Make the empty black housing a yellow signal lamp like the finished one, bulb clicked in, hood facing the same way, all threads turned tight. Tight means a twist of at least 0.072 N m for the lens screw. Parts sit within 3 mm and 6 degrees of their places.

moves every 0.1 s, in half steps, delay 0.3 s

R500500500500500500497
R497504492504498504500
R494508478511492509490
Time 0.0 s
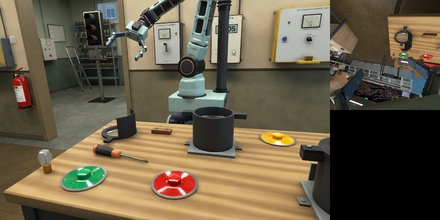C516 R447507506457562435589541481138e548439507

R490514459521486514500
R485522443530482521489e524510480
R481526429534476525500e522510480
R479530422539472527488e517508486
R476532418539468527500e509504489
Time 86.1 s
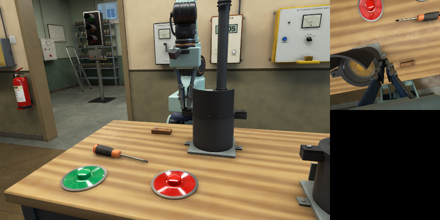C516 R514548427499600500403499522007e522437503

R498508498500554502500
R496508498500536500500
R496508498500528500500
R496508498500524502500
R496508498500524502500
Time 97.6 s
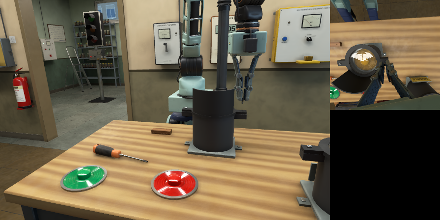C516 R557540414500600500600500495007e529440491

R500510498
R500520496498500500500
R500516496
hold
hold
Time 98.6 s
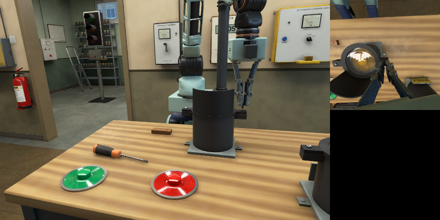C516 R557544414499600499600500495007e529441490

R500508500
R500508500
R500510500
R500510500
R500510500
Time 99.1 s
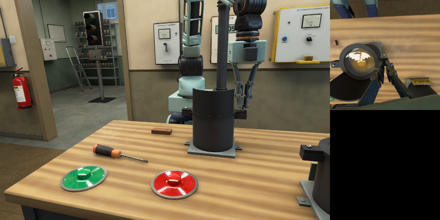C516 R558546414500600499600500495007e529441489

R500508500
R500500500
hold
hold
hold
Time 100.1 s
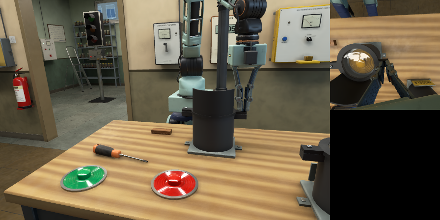C516 R558548414500600499600500495007e529441488

R498500500500596500500
R498500500500610500500
R498500500500616500500
R498500500500618500500
R498500500500616500500
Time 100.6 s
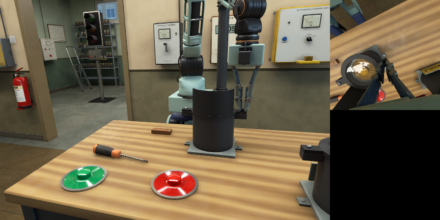C516 R558548414500600499586500449008e530441489

R498500500500618500500
R498500500502616500500
R498500500502618500500
R498500500500618500500
R498500500500616500500
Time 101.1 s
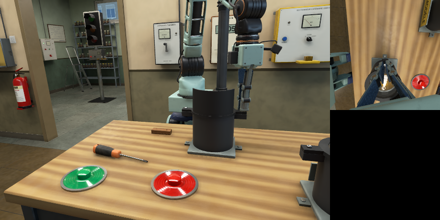C516 R558548414500600499493498400008e533441490

R498500500500616500500
R498500500500618500500
R498500500500618500500
R498500500500618500500
R498500500500616500500
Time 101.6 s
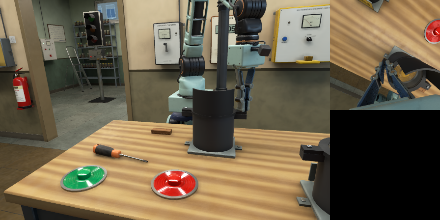C516 R558548414500600499404500472008e536441490

R498500500500618500500
R498500500500616500500
R498500500500618500500
R498498500500618500500
R498498500500618500500
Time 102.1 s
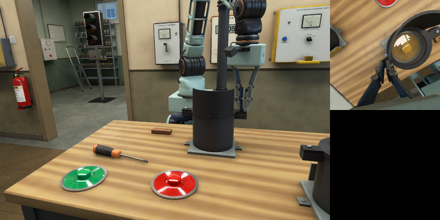C516 R558548414500600499432501574008e538441491

R498498500500618500500
R498498500500616500500
R498498500500610500500
R498498500500596500500
R498498500500558500500
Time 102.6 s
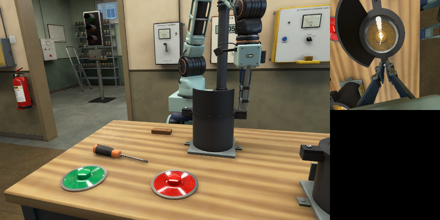C516 R558548414500600499525501597008e540441491

R498498500500520502500
hold
hold
R498498500500498500510
R498498500500498500508
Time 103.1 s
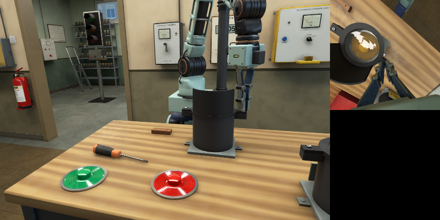C516 R558548414500600499581501559008e541441491

hold
R502500500
R502500500500494500500
R502496500500462500500
R500494500500426500500
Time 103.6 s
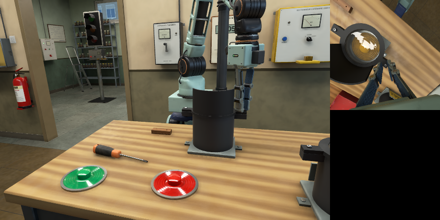C516 R557548414500600499581501559018e541441491

R500496500500404500500
R500498500500388500500
R500500500500384500500
R500500500500382500500
R500500500500384500500
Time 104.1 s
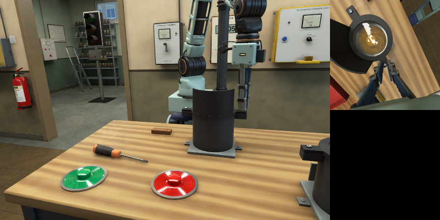C516 R558547414500600499544501590016e540441492

R500500500502384500500
R500500500502382500500
R500502500500382500500
R500500500500384500500
R500500500500384500500e498500500
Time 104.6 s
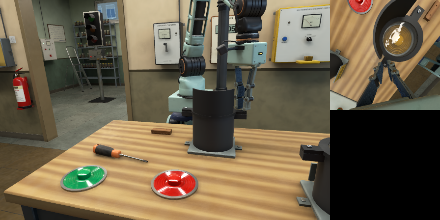C516 R558547414499600499431500573016e537441491

R500500500500382500500
R500500500500384500500
R498500500500384500500
R500500500500382500500
R502500500500382500500
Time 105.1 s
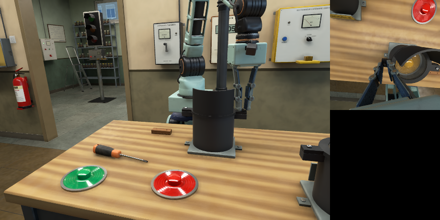C516 R558547414500600499402499481016e536441491

R500500500500384500500
R500502500500382500500
R500502502500382500500
R500502500500382500500
R500502500500384500500
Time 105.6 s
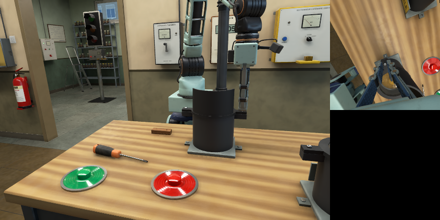C516 R558547414500600499484499401016e532441490

R500502500500384500500
R500500500500384500500
R500500500500390500500
R500500500500404500491
R500500500500442500500
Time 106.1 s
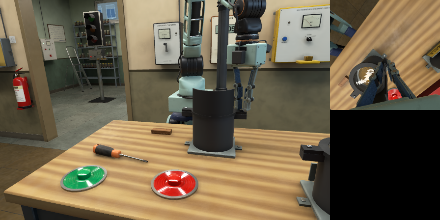C516 R558547414500600499574500433016e530441489

hold
hold
R498500500500506500500
R498500500500538500497
R498500500500574500500
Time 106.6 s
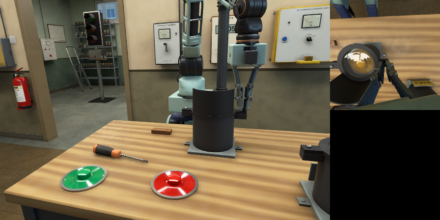C516 R558547414499600499600501495008e528441488

R498500500500598500500
R498500500500612500500
R498500500500618502500
R498500500500618502500
R498500500500620500500
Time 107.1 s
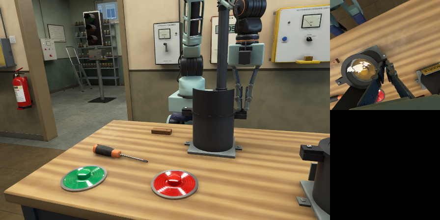C516 R558547414500600499587500450007e529441488

R498500500500620500500
R498500500500618502500
R498500500500616502500
R498500500500616500500
R498500500500618500500
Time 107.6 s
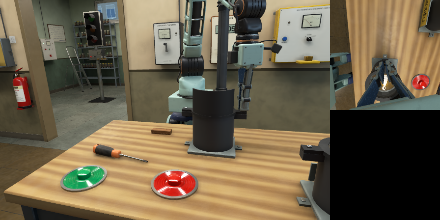C516 R558547414500600499493499400007e532441489

R498500502500618500500
R498500502500616500500
R498500502500618500500
R498500502500616500500
R498500502500616500500e516500503
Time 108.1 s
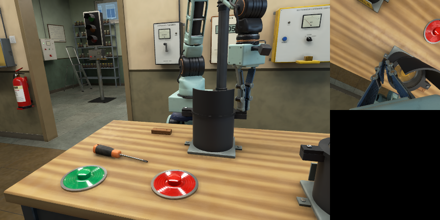C516 R558547413499600499408499462008e535441490

R498500502500616500500
R498500502500618500500
R498500502500616500500
R500500500500616500500
R500502500500618500500
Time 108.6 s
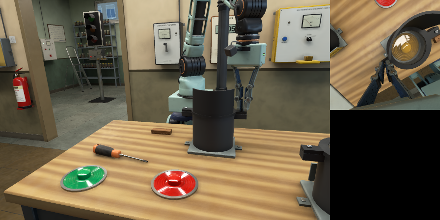C516 R558547413499600499425500566008e538441491

R500502500500618500500
R500500500500616500500
R500500500498608500500
R500500500498598500500
R500500500500558500500
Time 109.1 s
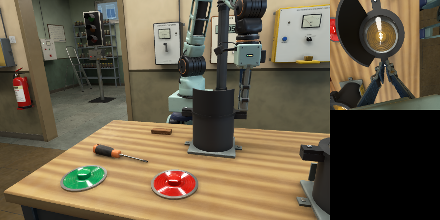C516 R558548414500600499526501597007e540441491

hold
hold
hold
R500500500500500500508
hold
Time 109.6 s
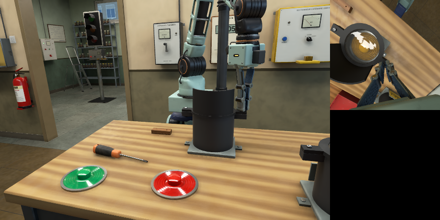C516 R558548414500600499581501559007e542441492

hold
hold
R500500500500480500500
R500496500500444500500
R498494500500412500500
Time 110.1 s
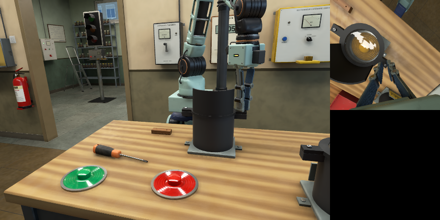C516 R558548414500600499581501559016e542441492

R500496500500394500500
R500500500500386500500
R500502500500384500500
R500500500500384500500
R500500500500382500500
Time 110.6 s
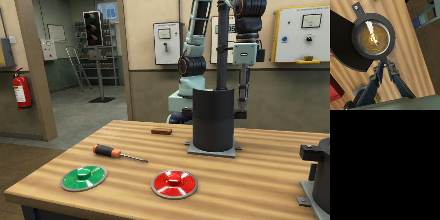C516 R558547414500600499523501597016e540441492

R500500500502382500500
R500500500502384500500
R500500498500384500500
R500500500500384500500
R500500500500386500500
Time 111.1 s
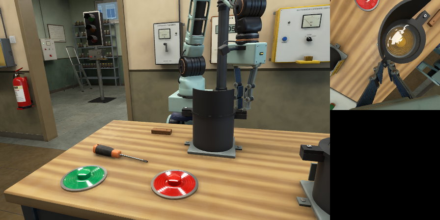C516 R558547414500600499430500572016e538441491

R500500500500384500500
R498500500500384500500
R500500500500382500500
R500500500500384500500
R500500500500382500500e498500500
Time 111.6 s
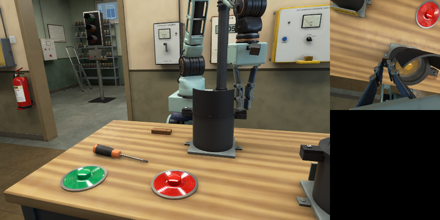C516 R558547414500600499404499471016e535441490

R500502500500384500500
R500502500500384500500
R498502500500382500500
R500502500500382500500
R500502500500382500500
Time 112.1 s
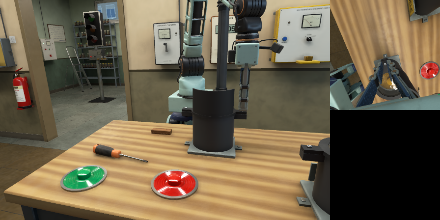C516 R558547414500600499495499400016e533441490

R500502500500382500500
R500500500500388500500
R500500500500394500500
R500500500500420500492
R500500500500464500500
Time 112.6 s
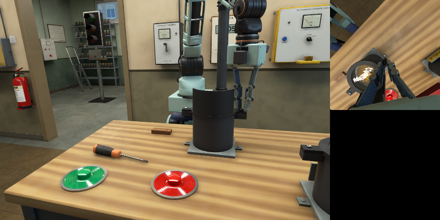C516 R558548414500600499587500451016e530441488

hold
R498500500500500500497
hold
hold
R498500500500520500500
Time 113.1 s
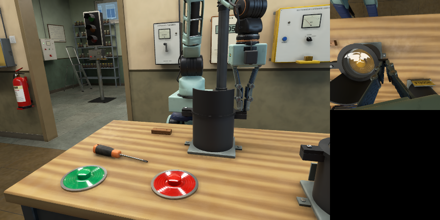C516 R558548414499600499600501495008e529441488

R498500500500556500500
R498500500500588500500
R498500500500606500500
R498500500500616500500
R498500500500620500500
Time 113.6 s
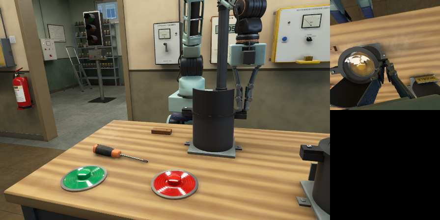C516 R558548414500600499595500468007e530441488

R498500500500620502500
R498500500500618502500
R498500500500616500500
R498500500500618500500
R498500500500616500500
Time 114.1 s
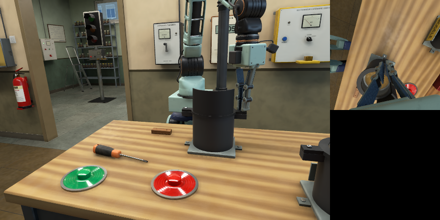C516 R558548414500600499526499403007e532441489

R498500500500616500500
R498500500500616500500
R498500500500618500500
R498500502500618500500
R498500502500616500500
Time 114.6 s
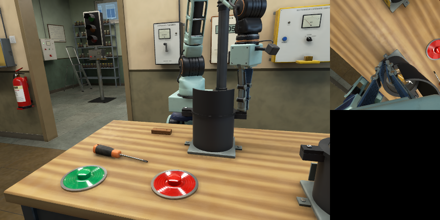C516 R558548413500600499425499433007e534441490

R498500502500616500500
R498500500500618500500
R498500500500618500500
R498500500500618500500
R498500500500618500500
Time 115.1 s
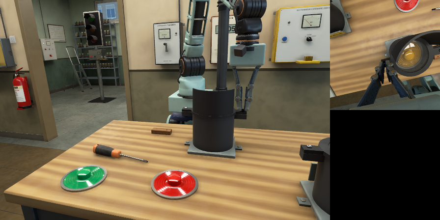C516 R558548414500600499412500547007e537441491

R498500500500616500500
R500500500500616500500
R500500500500618500500
R500500500500614500500e516500504
R498500500500604500500
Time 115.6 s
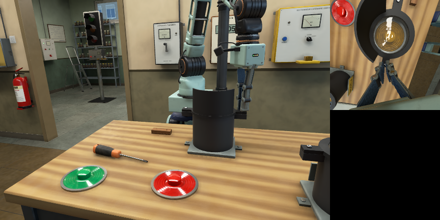C516 R558548414500600499503501600007e540441491

R500500500500578500500
R498500500500538500500
hold
hold
R500500500500498502508
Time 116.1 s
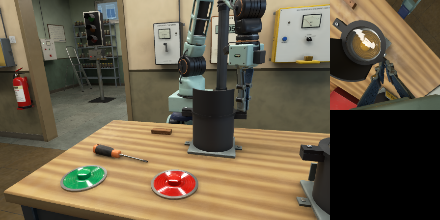C516 R558548414500600499580500560007e542441492

hold
hold
hold
R500500500500494500500
R500498500500462500500
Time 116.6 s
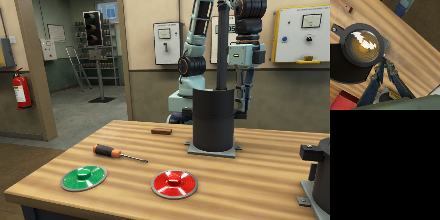C516 R558548414499600499581501559016e542441492

R500496500500426500500
R500496500500404500500
R500498500500390500500
R500500500500384500500
R500500500500384500500
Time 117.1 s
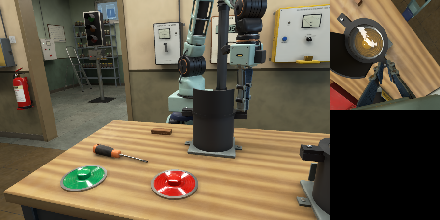C516 R558547414499600499553501585016e541441492

R500500500502382500500
R500500500502384500500
R500500500500384500500
R500500500500384500500
R498500500500384500500
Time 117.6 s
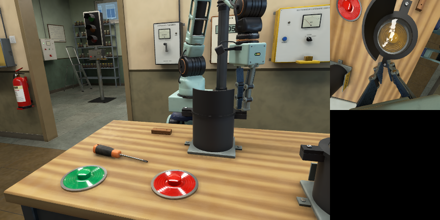C516 R558547414499600499448500586016e538441491

R500500500502384500500
R500500500502384500500
R500500500500382500500
R500500500500382500500
R500500500500384500500
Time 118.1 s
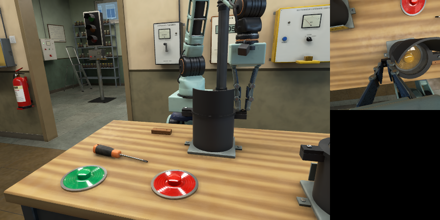C516 R558547414500600499400500504016e536441491

R500500500500382500500
R498500500500384500500
R500500500500384500500e498502500
R500502500500384500500
R502502500500384500500
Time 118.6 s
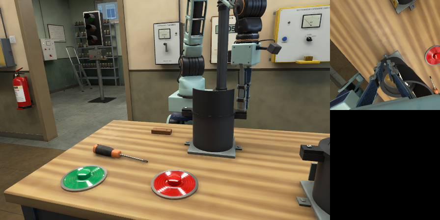C516 R558547414500600499453499412016e533441490

R498502500500382500500
R500502500500382500500
R500502500500384500500
R500500500500392500500
R500500500500404500492
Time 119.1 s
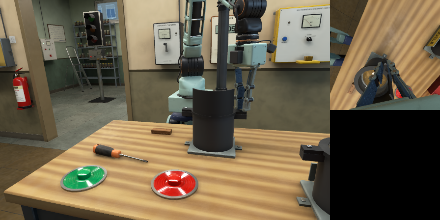C516 R558547414500600499558500418016e532441489

R500500500500442500500
hold
R498500500500498500500
R498500500500500500497
hold
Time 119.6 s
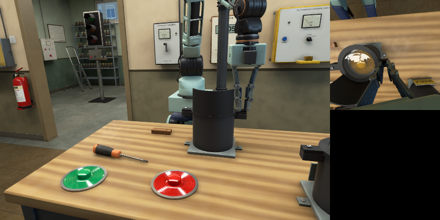C516 R558548414499600499600501494009e529441488

R498500500500508500500
R498500500500538500500
R498500500500572500500
R498500500500600500500
R498500500500612500500
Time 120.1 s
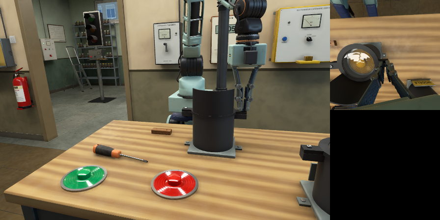C516 R558548414500600499600500493007e529441488

R498500500500618500500
R498500500500620500500
R498500500500618502500
R498500500502616502500
R498500500500618500500
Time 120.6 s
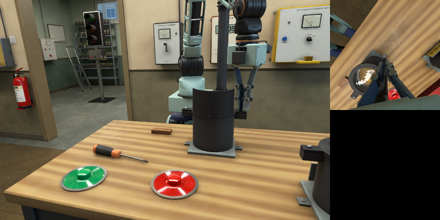C516 R558548414500600499557499418007e531441489

R498500500500618500500
R498500500500618500500
R498500500500616500500
R498500502500618500500
R498500502500618500500
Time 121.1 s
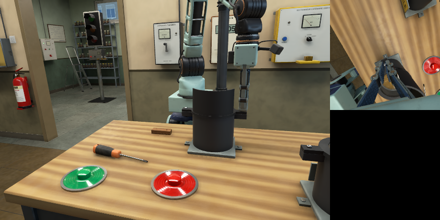C516 R558548413500600499441499419007e534441490

R498500502500618500500
R498500502502616500500
R498500502502618500500
R498500502500616500500
R498500502500618500500
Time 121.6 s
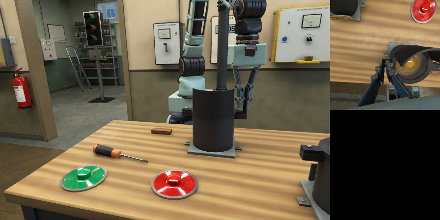C516 R558548413500600499401500516007e537441491

R500500502500616500500
R500500500500616500500
R500500500500616500500
R500500500500618500500e518500502
R500500500500616500500
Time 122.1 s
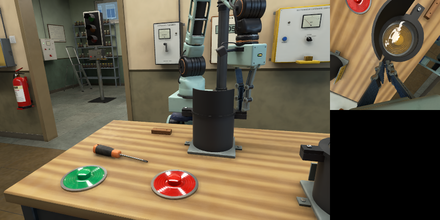C516 R558548414500600499470501596007e539441491

R500500500500608500500
R500500500500596500500
R500500500500560500500
hold
hold
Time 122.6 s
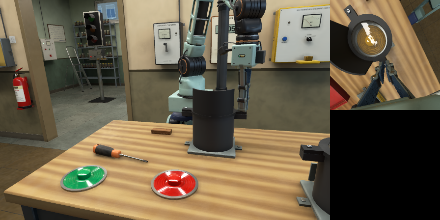C516 R558548414500600499562501578007e542441492

hold
R500500500500500500508
hold
hold
hold
hold
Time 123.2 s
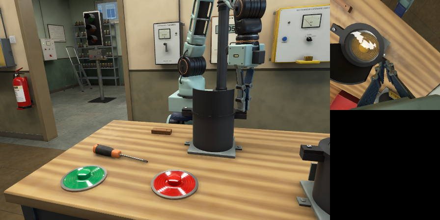C516 R558548414500600499581501559007e543441492

hold
R500498500500480500500
R500496500500444500500
R498496500500414500500
R500498500500394500500
